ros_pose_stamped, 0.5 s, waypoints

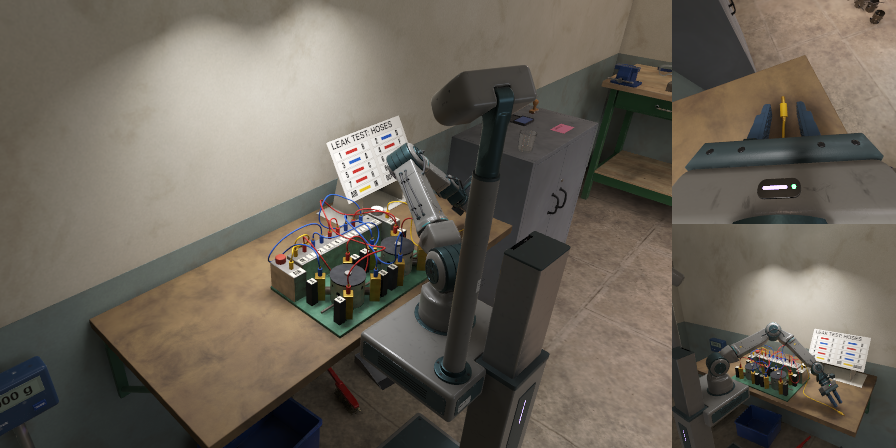R 375 -616 65, -18 -70 -69, -97 25 0, 35. Base. Camera -557 998 1094, 62 -59 -52, -68 -73 1
pose: {position: {x: 0.3750, y: -0.6157, z: 0.0648}, orientation: {x: 0.564, y: -0.727, z: 0.239, w: 0.311}}
gripper: {position: 0.0355}
base: {forward: 0.0000, left: 0.0000, turn_left: 0.000}

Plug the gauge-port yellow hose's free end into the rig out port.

pose: {position: {x: 0.3750, y: -0.6213, z: 0.0498}, orientation: {x: 0.563, y: -0.727, z: 0.239, w: 0.310}}
gripper: {position: 0.0284}
base: {forward: 0.0000, left: -0.0001, turn_left: 0.000}
